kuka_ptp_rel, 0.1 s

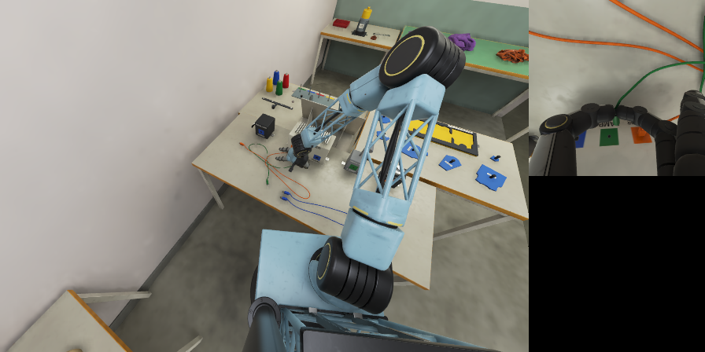R joints 17 50 31 123 72 -29 -137, 664 77 59, 33 -6 -94, 43 90 9, 0, tips 0 -15 158, 30 114 166, 0 8 162, -30 124 158. Torso joints 594. Base. Camera 8 210 931, 53 5 -85, 9 -100 0

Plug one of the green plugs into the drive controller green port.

PTP_REL {A1 0.57, A2 -0.08, A3 -0.04, A4 0.29, A5 -0.39, A6 -0.29, A7 0.51}
SET_base({forward 1.5, left 0.0, turn_left 0.56})
